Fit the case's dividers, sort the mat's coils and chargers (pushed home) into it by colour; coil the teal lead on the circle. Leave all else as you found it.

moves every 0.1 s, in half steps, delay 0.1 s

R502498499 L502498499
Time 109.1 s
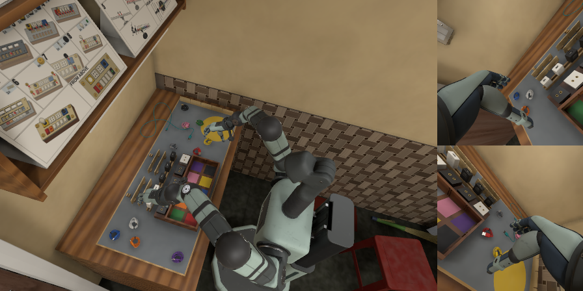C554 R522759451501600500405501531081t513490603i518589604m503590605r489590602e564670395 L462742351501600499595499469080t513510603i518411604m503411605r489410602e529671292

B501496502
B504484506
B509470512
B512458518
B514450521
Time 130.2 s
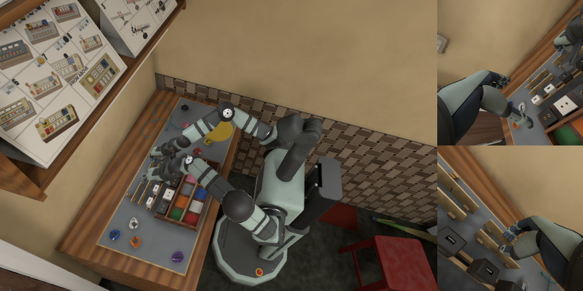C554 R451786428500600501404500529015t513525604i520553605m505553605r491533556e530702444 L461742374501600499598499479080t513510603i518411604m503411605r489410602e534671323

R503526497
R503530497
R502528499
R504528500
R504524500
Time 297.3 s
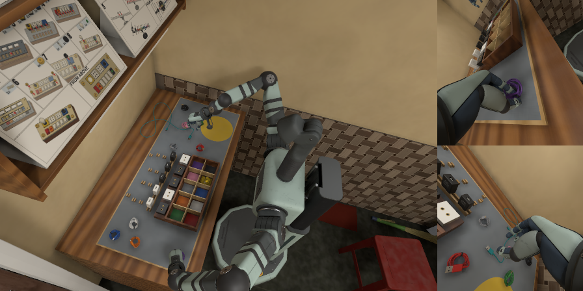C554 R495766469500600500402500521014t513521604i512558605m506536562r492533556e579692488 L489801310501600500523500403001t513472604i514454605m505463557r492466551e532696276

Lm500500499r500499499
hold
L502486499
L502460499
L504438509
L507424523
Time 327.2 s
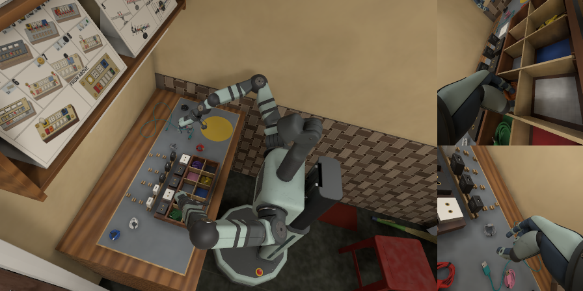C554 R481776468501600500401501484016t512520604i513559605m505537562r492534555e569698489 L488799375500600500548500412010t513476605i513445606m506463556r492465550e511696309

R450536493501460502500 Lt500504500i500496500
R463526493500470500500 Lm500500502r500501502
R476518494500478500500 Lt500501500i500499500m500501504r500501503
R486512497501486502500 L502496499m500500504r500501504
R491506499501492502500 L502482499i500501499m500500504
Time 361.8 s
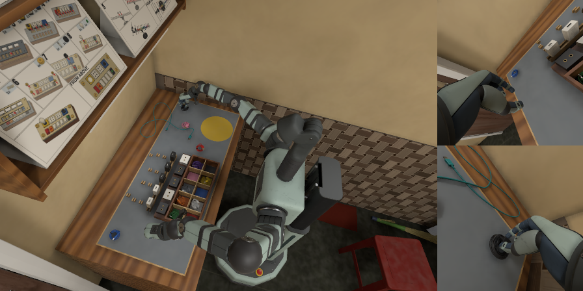C554 R476798540500600499402500519003t513531605i513556606m505537563r492534556e551733488 L465767328501600500598499479013t513479605i513442605m505464562r492466555e538677291

Rm500500497r500500497
Rt501511496m500500497
Rr500500498
Rm500500497r500500498
hold
Rm500500498r500500498
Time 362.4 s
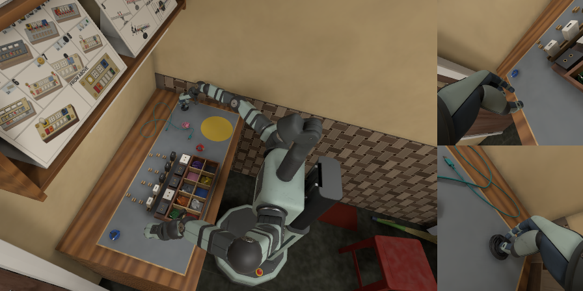C554 R476798540500600499402500519003t513530604i513554605m505537557r492534551e551733488 L465767328501600500598499479013t513479605i513442605m505464562r492466555e538677291

Rm500500498r500500498
hold
Rm501500498r500501498
R503488497
R503464497
R505440492500502500500
R510424477502506499500m500501499r500501499
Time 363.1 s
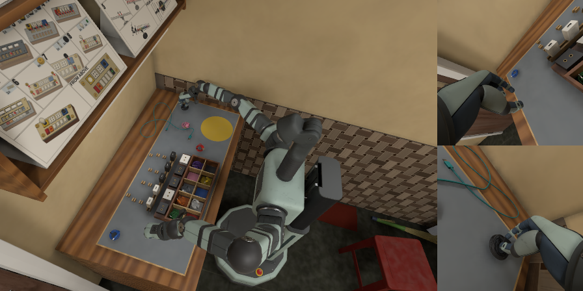C554 R476795540500600499402500519003t513530604i513554605m506537554r492535548e552730488 L465767328501600500598499479013t513479605i513442605m505464562r492466555e538677291

R518430457502510499500
R528456434500514500500
R535482416500518500500e563442515
R540494402500520500500
R544496389499522498500
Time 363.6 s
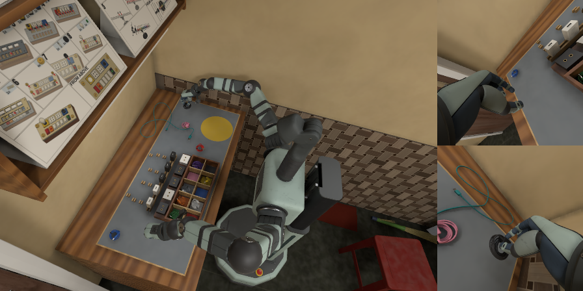C554 R481782526499600500405500530003t513530604i513554605m506538553r492536547e566708492 L465767327501600500598499479013t513479605i513442605m505464562r492466555e538677291

R547498382499526498500
R546498378500528500500
R545500376500526500500
R545500376499526498500
R548500377497526499500
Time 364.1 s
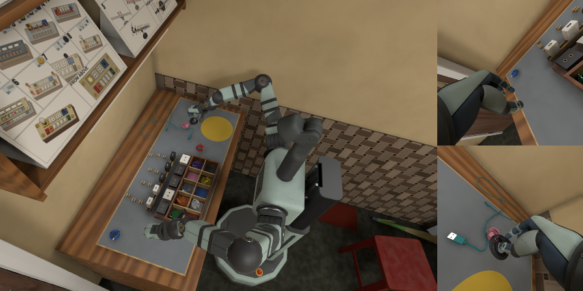C554 R494782495499600500415499552003t513530604i513554605m506538553r492536547e574699491 L465767328501600500598499479013t513479605i513442605m505464562r492466555e538677291

R548500377497526499500
R548502377497526499500
R548502377497528499500
R547502380497528499500e419466387
R547502382497528499500e429474379
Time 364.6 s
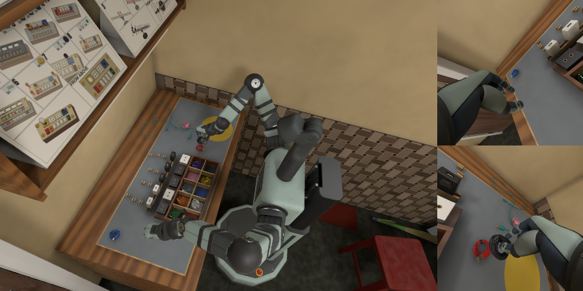C554 R507782462500600500431500572003t513530604i513554605m506538553r492536547e558685471 L465767327501600500598499479013t513479605i513442605m505464562r492466555e538677291

R544502391497526499500e445482384
R538500409497522499500e466484393
R531500429497516499500e482486413
R525500448499512498500e490494435
R516504464499510498500
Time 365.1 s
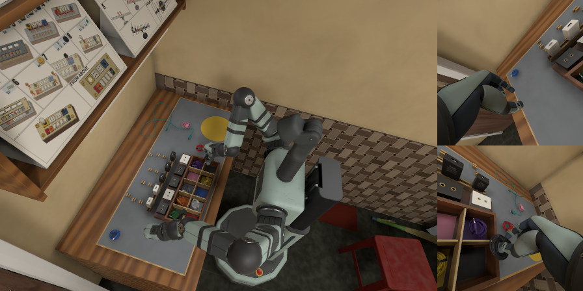C554 R517781435500600500448500585003t513530604i513554605m506538553r492536547e546680441 L465767327501600500598499479013t513479605i513442605m505464562r492466555e538677291

R509506478
R507508489
R505506496
R502504499
hold
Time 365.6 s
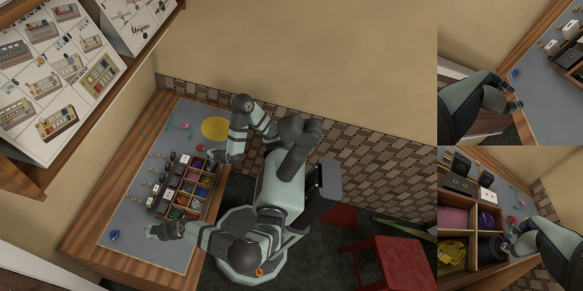C554 R519783429501600500451500587003t513530604i513554605m506538553r492536547e544680434 L465767327501600500598499479013t513479605i513442605m505464562r492466555e538677291

R503500501t502511497
hold
hold
hold
hold
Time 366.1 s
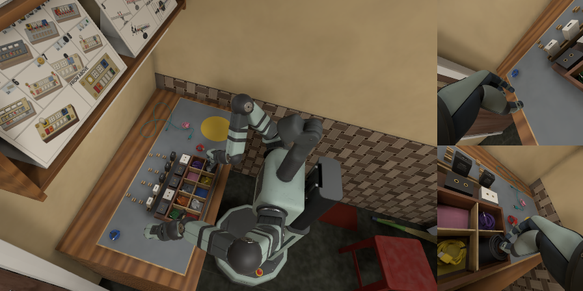C554 R519783429501600500451500587003t514530605i513554605m506538553r492536547e544681434 L465767327501600500598499479013t513479605i513442605m505464562r492466555e538677291

hold
R501500504
R502500506
hold
hold
hold
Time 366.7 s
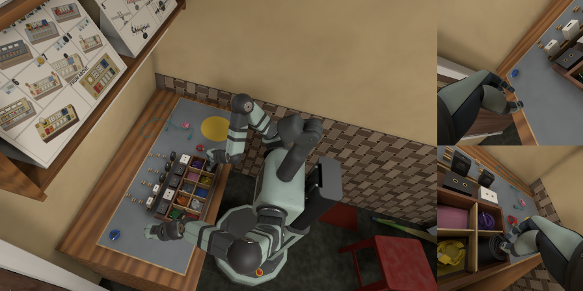C554 R519783430501600500451500587003t514530605i513554605m506538553r492536547e544681434 L465767327501600500598499479013t513479605i513442605m505464562r492466555e538678291

R504512500501504502500
R506526498
R505530496501502502500
R503530497
R504528499
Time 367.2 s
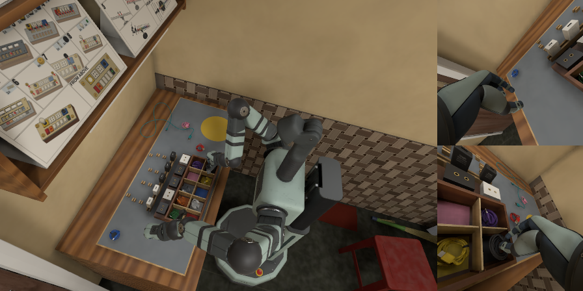C554 R520789429500600501453499588003t514530605i513554605m506538553r492536547e540684431 L465767327501600500598499479013t513479605i513442605m505464562r492466555e538678291

R506528498
R506526498
R504522500
R503512501
hold
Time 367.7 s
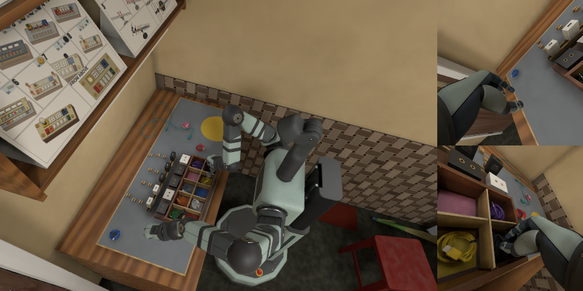C554 R520796429500600501453499588003t514530605i513554605m506538553r492536547e536690427 L465767327501600500598499479013t513479605i513442605m505464562r492466555e538677291

hold
Rt500505498i501494498 L478508504500504500500t500502500i500499500
Rt500499500i500499500 L449518506500510500500
Ri500501500 L420530509500516500500i500499500
L399538510500522500500
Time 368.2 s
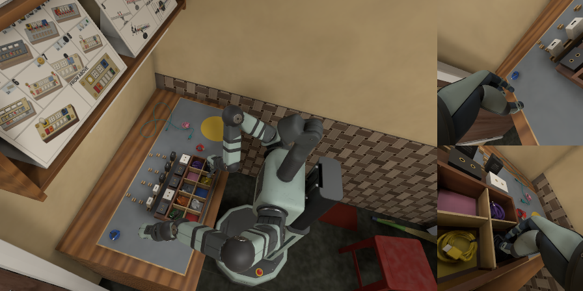C554 R520796428499600501453499588004t513529605i513555605m506538553r492536547e535691427 L457770328501600500597499474015t512480605i513441605m505464562r492466555e534680292

Rt500499500i500501500 L389544512500524500500
Ri500501500 L388544510501522502500
Rt501495500i500504500 L401538510501520502500
Rt501495500i500503500 L416530510501518502500
Rt501494500i500501500 L436522507501514502500
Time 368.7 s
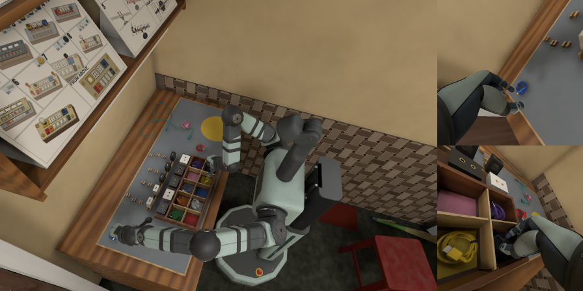C554 R520796428499600501453499588008t513527604i513558605m506538553r492536547e535690427 L428781330502600500589498455016t512481605i513441605m505463562r492466555e513698302

R503498501i500499500 L453516505501510502500
R503482501i500498500 L470510505501506502500
R503464501m500499502r500499502 L480506503501504502500
R504446500t499499500m500500505r500499504 L490502502
R500436506500496500500m499500505r500498505e541456534 L496500501
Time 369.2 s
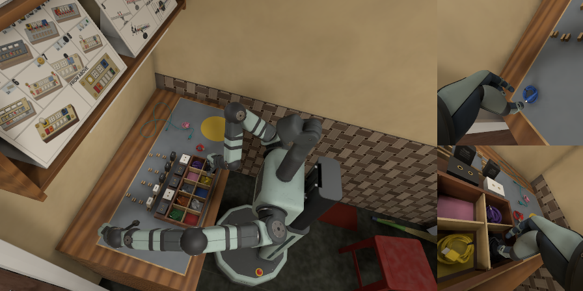C554 R520791428499600501453499588012t514523604i513557605m506537554r492535548e538687428 L417785331501600500585499448016t512481605i513441605m505463562r492466555e505712309

R484438532500482500500m499500505r500499505
R467446560500466500500r500499504
R453454580500454500500m500500502r500500503
R447460591500448500500m500500502
R447464593503446501500
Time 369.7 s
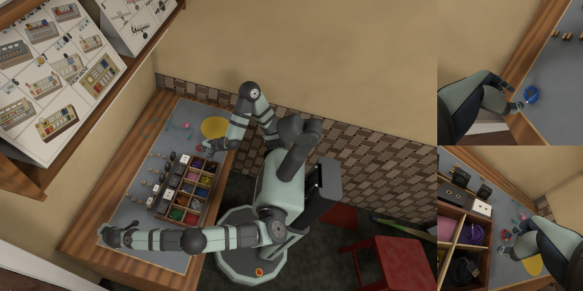C554 R512776441500600500430500572012t513522604i513557605m505537560r492534555e552677450 L416786331501600500586499448016t512481605i513441605m505463562r492466555e504713309

R451466591503446501500
R453466590503448501500m500500501
R453468586503450501500m500500501
R462474570502458499500e549554561
R473480549502470499500m500500501
